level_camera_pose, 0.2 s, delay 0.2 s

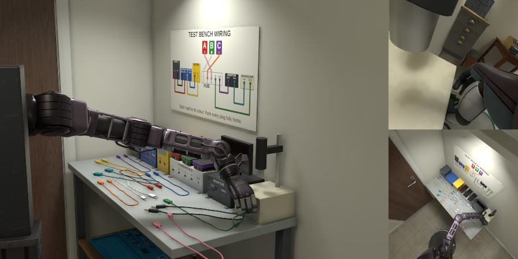R 165 489 1250, 22 97 3, 38 -6 -92, 11, tips 14 23 90, 14 56 92, 5 37 61, -8 34 54, -18 33 47. Base. Camera 523, 0 19 98, 100 0 0
R541622563522597503538494408011t500500500i500500500m500500500r500500500l500500500 B500500500

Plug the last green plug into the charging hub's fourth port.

R532611558522597504542495409011r500500501l501499502
